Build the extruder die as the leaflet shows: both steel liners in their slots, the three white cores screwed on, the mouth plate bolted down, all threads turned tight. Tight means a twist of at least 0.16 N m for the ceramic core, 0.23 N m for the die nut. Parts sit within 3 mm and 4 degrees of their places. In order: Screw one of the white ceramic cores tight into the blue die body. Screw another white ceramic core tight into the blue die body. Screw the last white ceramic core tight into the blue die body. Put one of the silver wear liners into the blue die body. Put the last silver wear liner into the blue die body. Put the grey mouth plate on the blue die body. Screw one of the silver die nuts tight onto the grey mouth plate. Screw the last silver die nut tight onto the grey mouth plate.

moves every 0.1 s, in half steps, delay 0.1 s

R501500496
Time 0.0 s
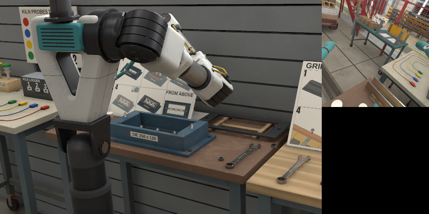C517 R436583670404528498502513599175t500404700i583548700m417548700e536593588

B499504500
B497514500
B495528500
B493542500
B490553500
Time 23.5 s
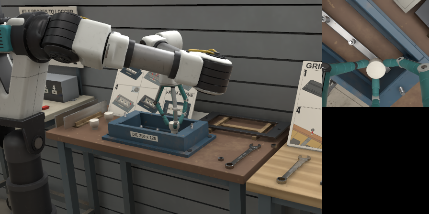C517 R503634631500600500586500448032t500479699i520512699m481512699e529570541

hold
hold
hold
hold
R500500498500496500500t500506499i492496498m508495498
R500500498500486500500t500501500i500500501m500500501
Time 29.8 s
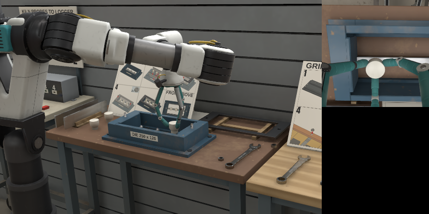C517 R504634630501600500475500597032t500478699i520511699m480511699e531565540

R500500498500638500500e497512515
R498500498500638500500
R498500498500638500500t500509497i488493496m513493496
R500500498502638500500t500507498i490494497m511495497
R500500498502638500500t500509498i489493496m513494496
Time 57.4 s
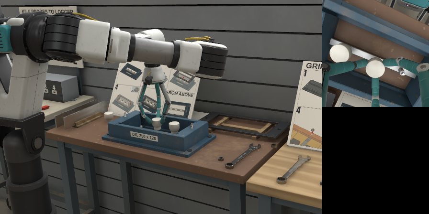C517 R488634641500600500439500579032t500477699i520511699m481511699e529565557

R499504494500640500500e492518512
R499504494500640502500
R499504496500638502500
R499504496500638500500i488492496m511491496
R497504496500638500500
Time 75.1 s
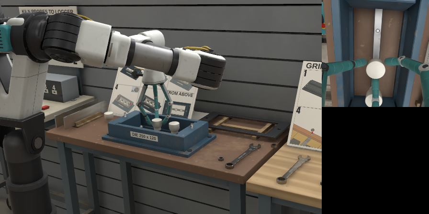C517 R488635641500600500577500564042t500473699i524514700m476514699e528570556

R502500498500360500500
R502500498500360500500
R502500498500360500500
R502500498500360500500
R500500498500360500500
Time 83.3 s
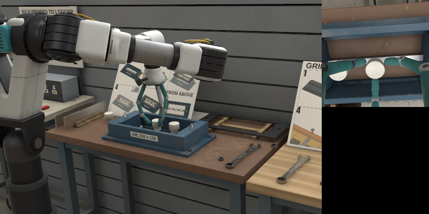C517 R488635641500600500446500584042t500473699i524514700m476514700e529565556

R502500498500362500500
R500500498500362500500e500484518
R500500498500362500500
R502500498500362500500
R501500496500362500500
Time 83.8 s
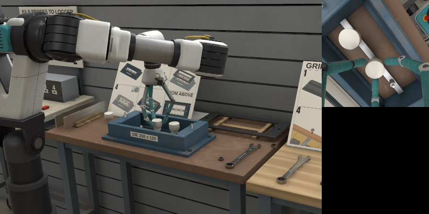C517 R488635641500600500400500502042t500473699i524514700m476514700e530561557

R501500496500362500500
R499500496500362500500
R499500496500360500500e499486516
R500500498500360500500
R502500498500368500500
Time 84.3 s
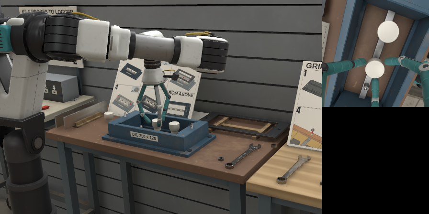C517 R488635641500600500443500418042t500473699i524514700m476514700e530559557

R502502498500406500500
R502500498500448500500
hold
hold
hold
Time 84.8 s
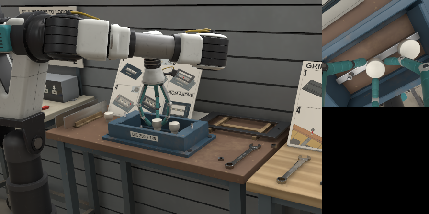C517 R488635641500600500491500400042t500473699i524514700m476514700e530558557

hold
R502500498500502500500t500505500i495498500m505497500
R502500498500506500500t500510500m509495500
R502500498500514500500t500504500i496497500m504498500
R501500496500530500500t500501500i498498499m502499499
R501502496500566500500t500509497i486492495m513492495
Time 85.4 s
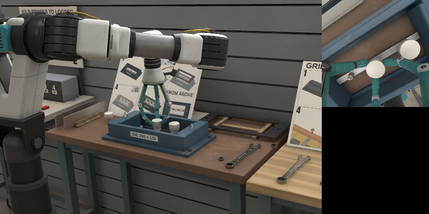C517 R488635641500600500486500401035t500477700i521512700m480512700e530558558

R501502496502604500500t500519494i475487491m523485491
R501500496502630500500t500518494i477488492m521486492e496512509
R501500496500642500500
R501500496500644500500m521487492
R499500496500646500500t500518494i477488491m523487491
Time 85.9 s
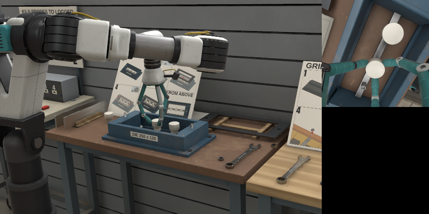C517 R488635641500600500421500438031t500478699i519511699m481510699e530560557

R499500496500646500500t500517495i479488492m522488492e494516511
R499500496500646500500
R499500496500646500500t500519494i476487491m525486490
R499500496500646500500t500522492i473485489m527484488
R499500496500646500500t500524491i470483487m530482486e494514511
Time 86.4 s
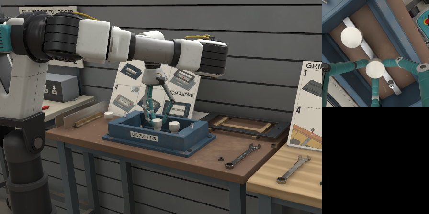C517 R488635641500600500407500536031t500478699i519511699m481511699e529564557

R499500496502646500500
R499500496500646500500
R499500496500646500500t500523492
R499500496500646500500
R499500496500646500500e492518514
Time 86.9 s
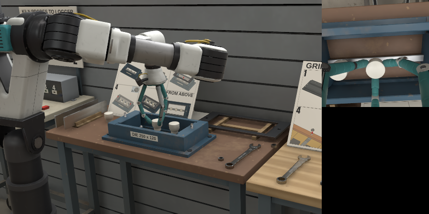C517 R488635641500600500482500598031t500478698i519511699m481511699e528567556

R497500496500648500500
R497498496500648500500i467487487m526477487
R496498499500648500500i464490487m523475488
R496498499500640500500i462494487m520471488
R498498500502602500500i460499487m517465488
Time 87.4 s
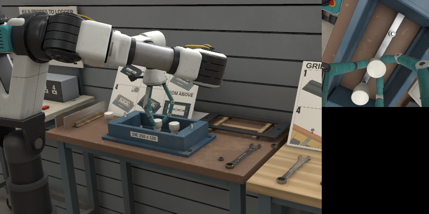C517 R488635641500600500575500566031t500480698i523501698m490520698e527571556

R502498498500558498500i462505488m514459487
Rt501522493i465511490m511456487
Rt501522493i467514490
hold
hold
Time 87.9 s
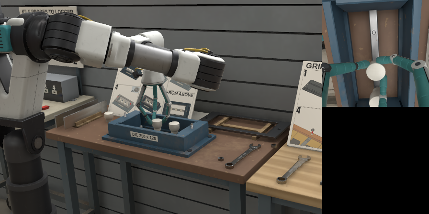C517 R487635642500600499593500537029t500481697i518498697m493524697e527572557

Rt501511497i483505496m511480495
R507498493502502500500t500499500i500499500m500499500
Ri501501500m499500500
Rt500499500i500502500m497500500
Rt500499500i499503500m496500500
Rt500498500i500503500m497501500
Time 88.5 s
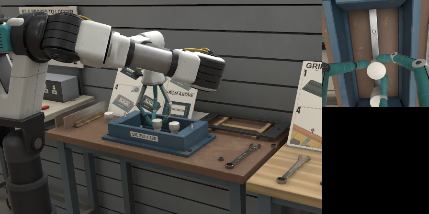C517 R488635641500600500593500536035t500479698i522497698m491526697e527572556

Rt500490500i508511500m488499501
Rt500490501i510514501m486494502
Ri505518501m488492501
Rt500499501i499509501m494494501
Rt500501501i497503501m497497501
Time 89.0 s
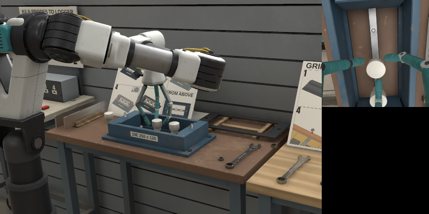C517 R488635641500600500593500536051t500468699i530515699m476519699e527572556

hold
R500486498m499499500e500490518
R500462498i499500500
R493448507500480500500
R480448522500446500500
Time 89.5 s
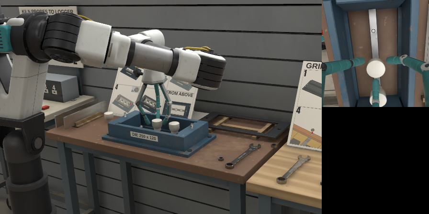C517 R488632641500600500593500537050t500469699i528516700m473516700e528569557

R463462538500410500500
R455478550500388500500
R450492555498376500500
R448498555500372500500
R448500557500370500500e468490588
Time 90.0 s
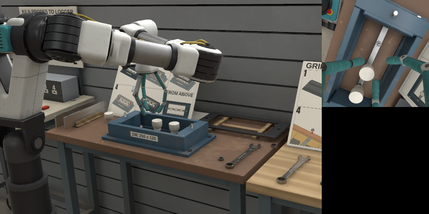C517 R480626650500600500550500586050t500469699i527516700m473516700e524567570

R448500555500370500500
R448498557500370500500
R448500555500370500500
R448500555500368502500
R448500555500368502500
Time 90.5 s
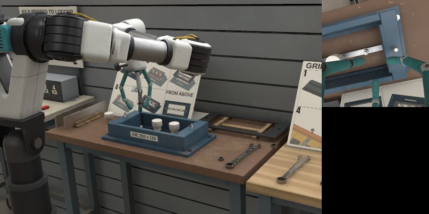C517 R469626662501600499462501592050t500469699i527516700m473516700e518565585

R448498555500370502500
R448500555502370500500e453480574
R448500555502370500500e451476575
R448500555502370500500
R448498557500370502500
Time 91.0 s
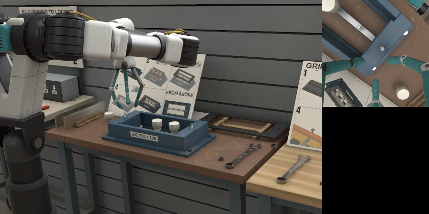C517 R458626674500600500403501525050t500469699i527516700m473516700e510561598

R450498557500370502500
R450498557500368502500
R448500555502368500500
R448500555502370500500
R448502555502370500500
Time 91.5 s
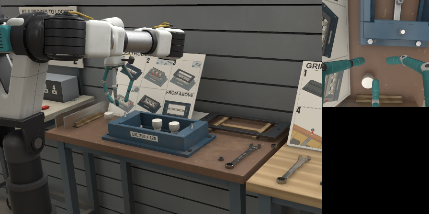C517 R448626687500600499422500438050t500469699i527516700m473516700e500558610

R449512553500372502500e428484559
R451530550500378502500e427492553
R461548540502400500500
R474558525502434500500
R488550511502466500500
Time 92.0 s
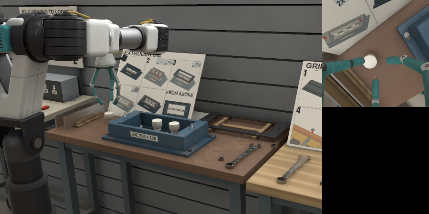C517 R438631697500600499493499400050t500469699i527516700m473516700e489557619

R498530502
R500512498502496502500
hold
hold
R501500496
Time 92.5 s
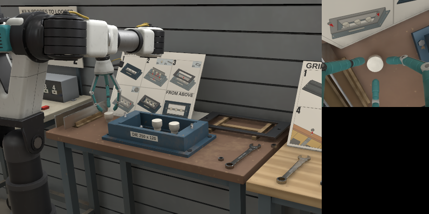C517 R437636699500600500503500400050t500469699i527516700m473516700e488559619

R501502496
R501508496
R499518496
R499524496
R497528496
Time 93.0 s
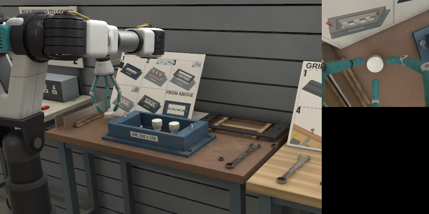C517 R437638699500600500503500400050t500469699i527516700m473516700e488560619

R499528496
R499526496
R501518496
hold
hold
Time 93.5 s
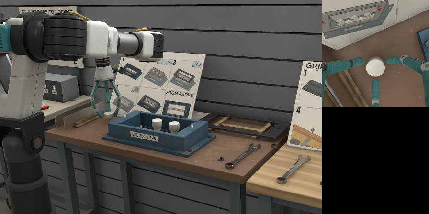C517 R436643699500600500503500400050t500469699i527516700m473516700e487562619

hold
Rt500503500i497498500m502498500
Rt500508500i492496500m507495500
Rt500501500i498499500m502498500
Rt500506499i493496498m508496498
Rt500511497i487493496m513493496
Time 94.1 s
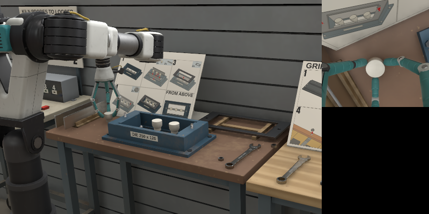C517 R436643699500600500503500400040t500473699i523513700m477513700e487562619

Rt500513497i485491496m514492496
Rt500507498i491494497m507495498
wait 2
Rm508495498
Ri491494497
Rt500508498
R500496498i490493497m509495497
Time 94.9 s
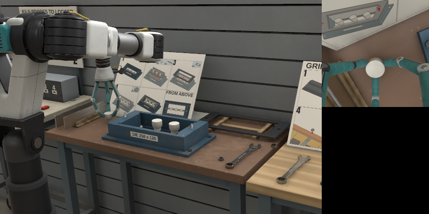C517 R436643699500600500503500400033t500477699i520512699m481511699e487562619

R500480498
R502460498m510494497
R501426496i489493497
R503398493t500509498
R513378481500496500500t500510497i487492496m511493496
R527376462500492500500e529436492
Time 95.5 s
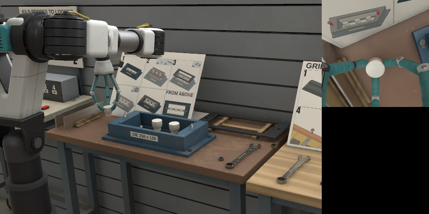C517 R437631699500600500503500400033t500477699i520512699m481511699e489556619

R550404433500486500500e557448469
R571438407498480500500m512493496
R584470390498476500500
R592486384498476500500
R591496380498476500500
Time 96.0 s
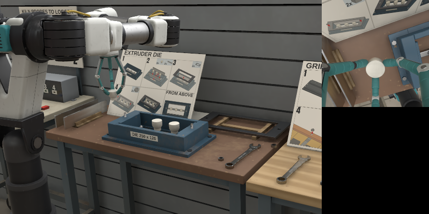C517 R448616684500600501515501401032t500477698i520512699m481511699e507549605

R591500380498474500500
R591504380498474500500
R588514385498474500500
R576542400498478500500
R562568419498484500500e533524426
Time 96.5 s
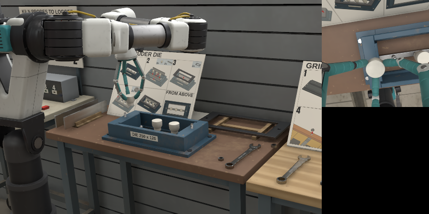C517 R467617660500600501532500405032t500477698i520512699m481511699e524551581

R539578448498490500500
R521572473
R506548489
hold
hold
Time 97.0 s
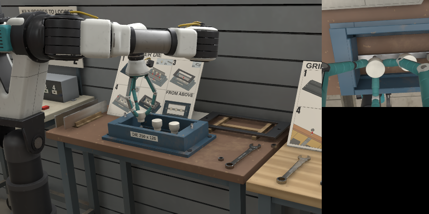C517 R473630652500600499538500407032t500477698i520512699m481511699e526556574

hold
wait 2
R502506500
R502512502
R500518502
R500518500502502500500
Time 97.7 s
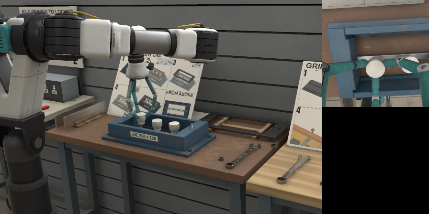C517 R473632652500600499538499407032t500477698i520512699m481511699e526557574

R500512498502510500500t500509498i487491495
R502506498502524500500
R502506498500546500500
R502506498500570500500
R501506496500596500500
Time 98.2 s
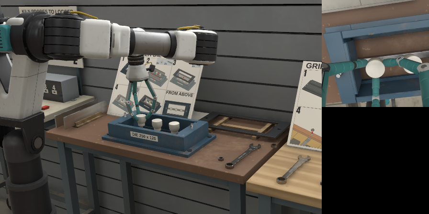C517 R473633652500600500523500403032t500477699i520511699m482511698e525558574

R501506496500618500500
R501506496500630500500e492516512
R501506496500636500500m509493497
R501506496500638500500
R499506496500640500500
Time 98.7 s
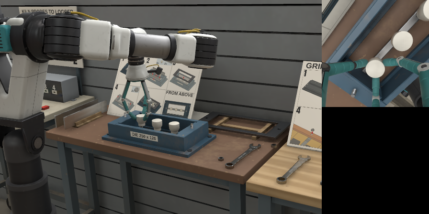C517 R473633652500600500443500418032t500477699i520511698m482511698e525561574

R499506496500640500500
R499506496500640500500
R499506496500640500500
R501506496500640500500i486493496m510492497e490518510
R504504497500638500500
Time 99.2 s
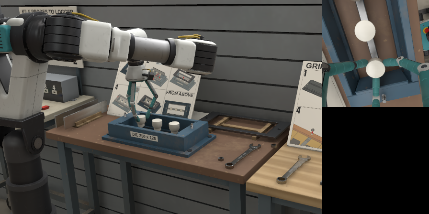C517 R473634652500600500400500501032t500477699i520511698m482512698e524566573

R504504497500638500500m509490497
R502504498500638500500
R502504498500640500500
R502504498500640500500
R502504498500640500500
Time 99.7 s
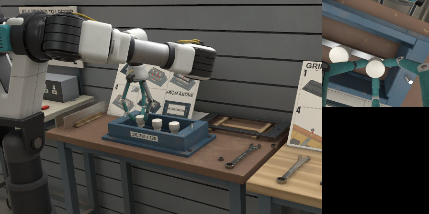C517 R473634652500600500444500583032t500477699i520511698m482511698e523570573

R502504498500640500500e488522511
R502504498502640500500
R501504496502640500500
R501504496500640500500
R502504498500640500500
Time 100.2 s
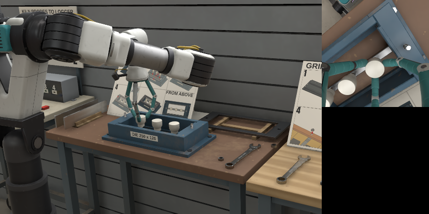C517 R473634652500600500538500593032t500476699i519511698m481510698e521574572

R500504498500638500500e484526511
R500504498502638500500e494504511
R500504498502638500500i489493497m512493497e496498511
R500504498500640500500
R500504498500632500500
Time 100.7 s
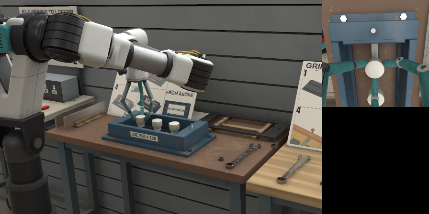C517 R473634652500600500598500522032t500476699i519511699m480511699e520576572

R500504498500596500500
R500504498502554500500i489492496m513491496
hold
hold
hold
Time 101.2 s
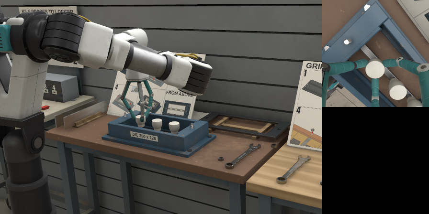C517 R473634652500600500595500470032t500477699i519512699m480511699e519579572

R500504498500502500500
hold
hold
hold
R500504500500496500500t500504499i494496498m506496498
R500504500500486500500t500501500i500500501m500500501
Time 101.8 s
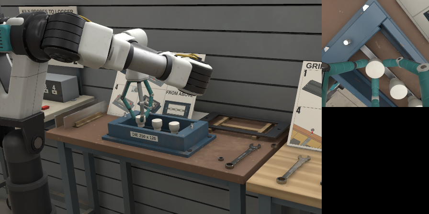C517 R473634652500600500595499470033t500477699i519512699m480511699e519579572

R500504500500450500500t500499500i501500500m499500500
R502504498500410502500t500498500i502500500m499501500e504480511
R502502498500380502500t500497500i502500499m499501499
R501500496500366502500t500499500
R501498496500362500500i501501500
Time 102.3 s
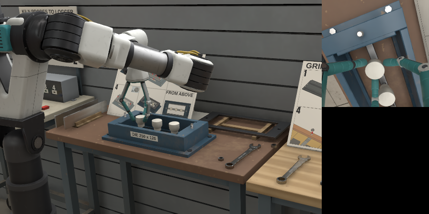C517 R473634652500600500596500528038t500474699i522513698m478513699e521575572

R501500496500362500500
R502498498500362500500t500499501i502501501m499501501e505474515
R502500498500362502500
R502500498500362500500t500499500
R502500498500362500500t500499500
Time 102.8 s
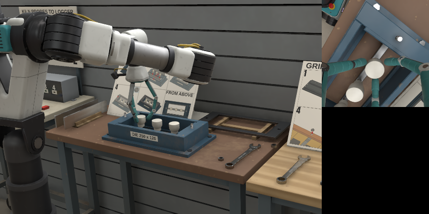C517 R473634652500600500531500595041t500473699i523514699m476514699e523570573

R502500498500362500500
R501500496500362500500m499500500e501478514
R501500496500362500500
R499498496500362500500
R500500498498362500500
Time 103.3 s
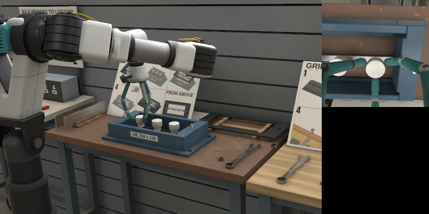C517 R473634652501600500438500579042t500472700i523514699m476514699e524566573

R500500498498362500500
R502500498500362500500
R501500496500360500500e501476514
R501498496500360500500
R502498498500362500500
